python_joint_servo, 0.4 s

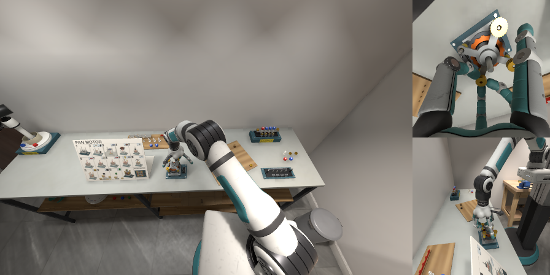R joints -44 61 75 0 44 30, 516 449 952, 0 0 -100, 97 25 0, 18, tips 0 -17 133, 95 -31 143, 10 14 132, -10 14 132, -89 -29 145. Torso joints 866. Base. Camera 20 199 1808, 64 7 -76, 12 -99 0
arm.servo_j([-0.775, 1.067, 1.306, 0.006, 0.766, 0.517])
arm.gripper.move(0.018)
arm.move_thumb(0.000, -0.017, 0.133)
arm.move_index(0.095, -0.031, 0.143)
arm.move_middle(0.010, 0.014, 0.132)
arm.move_ring(-0.010, 0.014, 0.132)
arm.move_little(-0.089, -0.029, 0.145)
torso.move(0.866)
base.move(0.000, 0.000, 0.000)

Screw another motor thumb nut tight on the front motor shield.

arm.servo_j([-0.776, 1.063, 1.309, 0.006, 0.769, 0.370])
arm.gripper.move(0.026)
arm.move_thumb(0.000, -0.020, 0.132)
arm.move_index(0.098, -0.032, 0.141)
arm.move_middle(0.013, 0.017, 0.132)
arm.move_ring(-0.012, 0.017, 0.132)
arm.move_little(-0.093, -0.030, 0.143)
